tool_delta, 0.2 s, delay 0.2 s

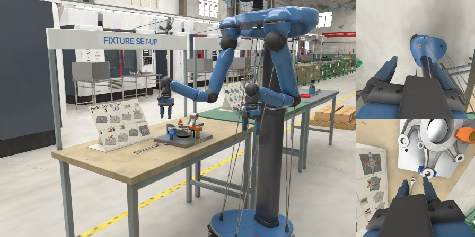R -84 405 2046, -3 100 0, 96 3 -28, 39. L 391 419 1695, 0 100 0, -44 0 90, 94. Base. Camera 1432, 0 20 98, 100 1 0

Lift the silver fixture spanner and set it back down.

R436485560496501491500 L500500500 B500500500
